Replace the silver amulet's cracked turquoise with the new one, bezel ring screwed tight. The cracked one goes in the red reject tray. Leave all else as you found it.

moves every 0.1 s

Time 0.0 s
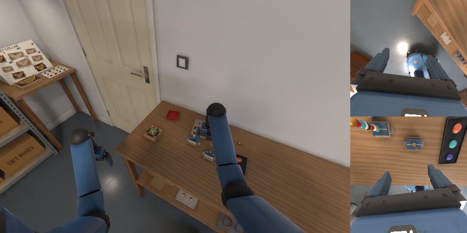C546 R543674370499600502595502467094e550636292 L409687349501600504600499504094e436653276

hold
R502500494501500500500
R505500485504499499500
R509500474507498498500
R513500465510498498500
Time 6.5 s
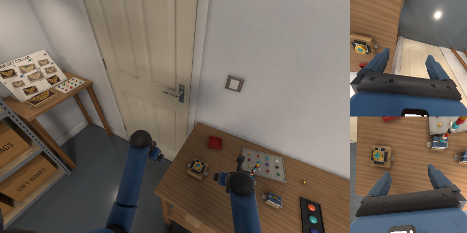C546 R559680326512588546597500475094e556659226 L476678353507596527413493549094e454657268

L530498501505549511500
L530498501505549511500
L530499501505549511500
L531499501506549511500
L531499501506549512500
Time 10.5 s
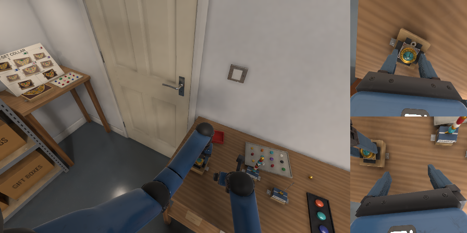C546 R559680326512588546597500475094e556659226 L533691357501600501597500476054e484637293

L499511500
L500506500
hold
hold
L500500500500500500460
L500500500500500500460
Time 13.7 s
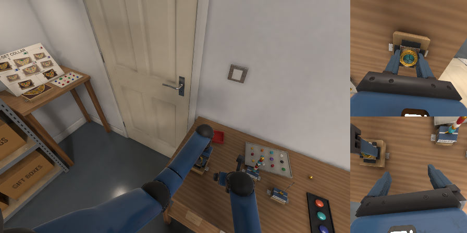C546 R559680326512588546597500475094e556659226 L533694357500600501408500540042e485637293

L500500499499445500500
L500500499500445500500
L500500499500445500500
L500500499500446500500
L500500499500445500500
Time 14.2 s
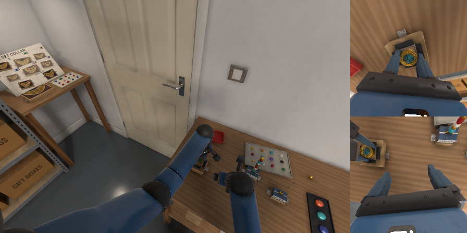C546 R559680326512588546597500475094e556659226 L533694357500600501419500441042e485637293

L500500499500445500500
L500500499500446500500
L500500499500445500500
L501500500500445500500
L501500500500447500500
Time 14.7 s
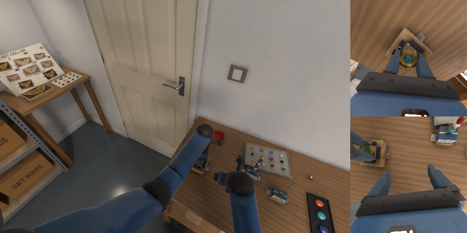C546 R559680326512588546597500475094e556659226 L533694357499600500499500400042e485637293

L500500500500455499500
L500500500500465499512
L500500500500480500500
L501501500500493500500
hold
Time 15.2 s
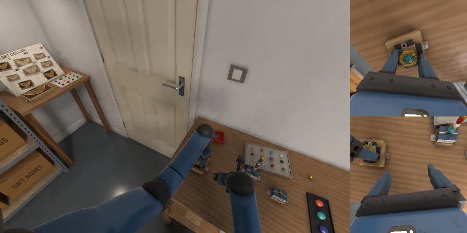C545 R559680327512588546597500475094e556659226 L533694357500600500550500413054e485636294

L500500500
hold
L500499500500503500500
L500499500500514500500
L500500500500527500500
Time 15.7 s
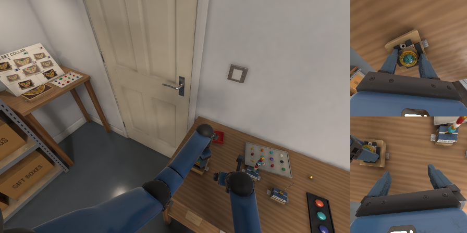C546 R559680326512588546597500475094e556659226 L533694357500600500537500407054e485636294

L500500500500541500500
L500500500500550500500
L500500500500554500500
L500500499500555500500
L500499499500554500500
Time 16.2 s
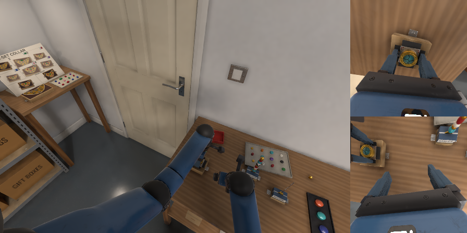C546 R559680326512588546597500475094e556659226 L533694357500600500454500411054e485637293

L500500500500555500500
L500501500500555500500
L500500500500554500500
L499500500500554500500
L499499500500555500500
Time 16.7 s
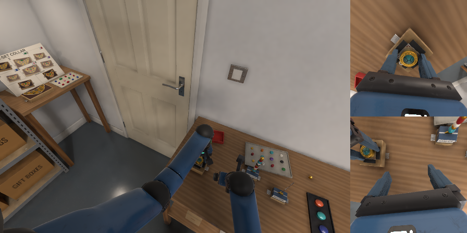C545 R559680326512588546597500475094e556659226 L533694357500600500400500494054e485637293

L500499500500555500500
L500500500500555500500
L500500500500555500500
L500500500500555500500
L500499500500554500500
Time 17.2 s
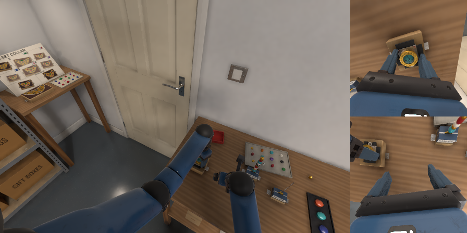C546 R559680326512588546597500475094e556659226 L533694357500600500454500589054e485637293

L500500500500554500500
L500500500500555500500
L500500500500555500500
L500500499500555500500
L500500499500555500500
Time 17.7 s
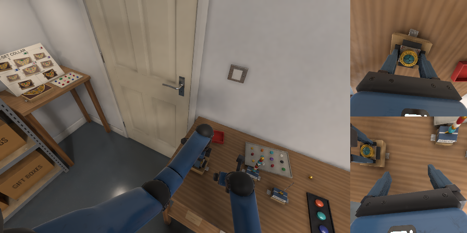C546 R559680326512588546597500475094e556659226 L533694357500600499553500585054e485637294

L500500500500555500500
L500500500500554500500
L500500500500554500500
L500500499500553500500
L500500499500546500500
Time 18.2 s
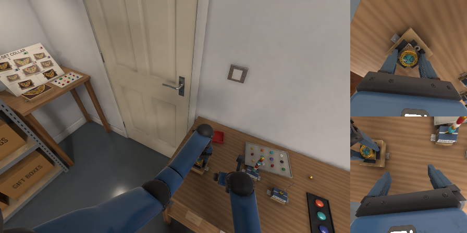C546 R559680326512588546597500475094e556659226 L533694357500600499600500500054e485636294

L500500500500535500500
L500499500500519500500
L500499499500507500500
hold
L500500500500500500460
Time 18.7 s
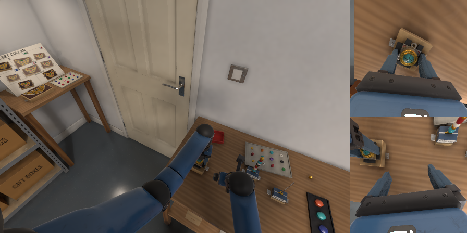C546 R559680326512588546597500475094e556659226 L533694357499600500597500475054e485637294

L500500500500499500460
L500500500500499500460
L500500500500500500460
L500500500500500500490
L500500500500500500490
L500500500500500500490
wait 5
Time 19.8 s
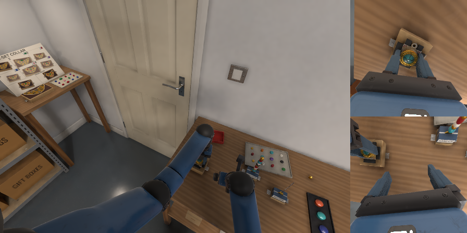C545 R559680327512588546597500475094e556659226 L533694357500600500597500476042e485636294

L500500500500486500500
L500500500500471500500
L500500500500458500500
L500500500500450500500
L500500500500446500500
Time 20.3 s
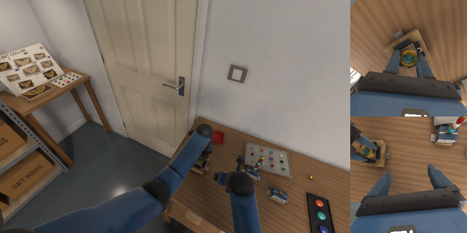C545 R559680327512588546597500475094e556659226 L533694357500600499590500543042e485636294

L500500500500445500500
L500500500500446500500
L500500500500446500500
L500500500500445500500
L500500500500445500500
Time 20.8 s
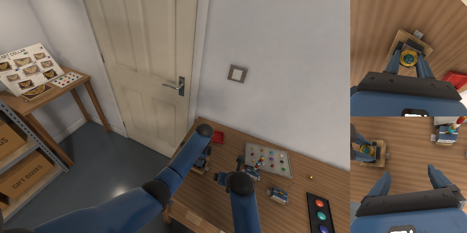C546 R559680326512588546597500475094e556659226 L533694357501600500509500600042e485637294

L500500500500445500500
L500500500500445500500
L500500499500446500500
L500500499500445500500
L500500499500445500500
